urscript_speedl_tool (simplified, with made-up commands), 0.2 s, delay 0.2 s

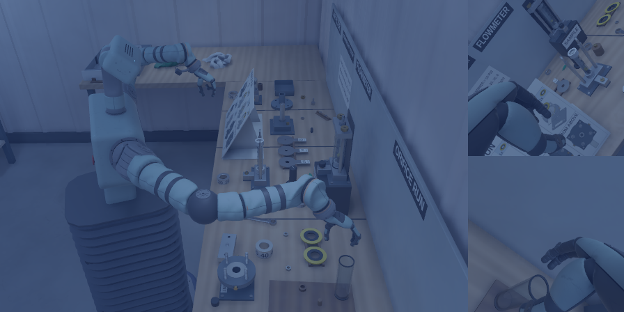R 269 935 923, 0 100 0, 97 0 -25, 60, tips 13 3 105, 20 75 105, 5 76 105. L -146 831 1690, 0 100 0, -98 0 22, 17, tips 12 -19 104, 12 -59 105, 6 -37 62. Base. Camera 1148, -2 56 83, 100 4 0

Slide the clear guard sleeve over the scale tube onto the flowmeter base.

right: speedl(in_tool([-0.036, 0.029, 0.049, 0.00, -0.01, 0.10]), a=5)
right: rq_move(66)
right: set_thumb([0.000, 0.000, 0.000])
right: set_index([0.000, 0.000, 0.000])
right: set_middle([0.000, 0.000, 0.000])
left: speedl(in_tool([0.000, 0.000, 0.000, 0.00, 0.00, 0.00]), a=5)
left: rq_move(203)
left: set_thumb([0.000, 0.000, 0.000])
left: set_index([0.000, 0.000, 0.000])
left: set_middle([0.000, 0.000, 0.000])
set_base([0.000, 0.000, 0.00])
